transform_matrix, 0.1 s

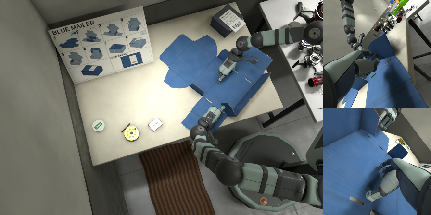R 553 -112 9, -12 1 -99, 22 98 -1, 41, tips 12 3 98, 13 76 99, 5 37 62, -8 34 55. L 485 91 33, 1 -37 -93, -1 93 -37, 0, tips 28 -66 79, 24 -91 102, 5 -34 54, -8 -32 49. Base. Camera 478 509 1291, 18 -22 -96, -80 -60 -1
right matrix: -0.968 0.219 -0.124 0.553 0.219 0.976 0.015 -0.112 0.125 -0.013 -0.992 0.009; gripper: 0.041; thumb: 0.012 0.003 0.098; index: 0.013 0.076 0.099; middle: 0.005 0.037 0.062; ring: -0.008 0.034 0.055
left matrix: -1.000 -0.013 0.007 0.485 -0.015 0.930 -0.366 0.091 -0.002 -0.366 -0.930 0.033; gripper: 0.000; thumb: 0.028 -0.066 0.079; index: 0.024 -0.091 0.102; middle: 0.005 -0.034 0.054; ring: -0.008 -0.032 0.049
base: 0.000 0.000 0.000

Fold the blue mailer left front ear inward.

right matrix: -0.965 0.220 -0.144 0.548 0.222 0.975 0.000 -0.114 0.140 -0.032 -0.990 -0.009; thumb: 0.013 0.003 0.098; index: 0.013 0.077 0.101; middle: 0.005 0.036 0.062; ring: -0.008 0.034 0.056
left matrix: -1.000 -0.015 0.007 0.471 -0.016 0.930 -0.367 0.063 -0.001 -0.367 -0.930 0.025; thumb: 0.028 -0.065 0.079; index: 0.023 -0.094 0.101; middle: 0.005 -0.034 0.053
